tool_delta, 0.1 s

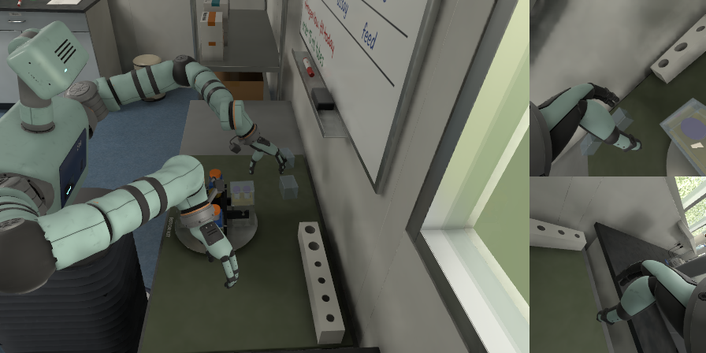R -64 602 471, 0 100 0, 63 0 -77, 60, tips 12 3 105, 17 75 105, 3 75 105. L 31 633 852, -1 100 1, -99 -1 -13, 74, tips 13 4 104, 18 -83 105, 3 -82 105. Base. Camera 801, 2 61 79, 100 -4 0

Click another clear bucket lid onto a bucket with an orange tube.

R500500500500500500499t500500500m500500500 L472468523501500497499t500500500m500501500 B500500500
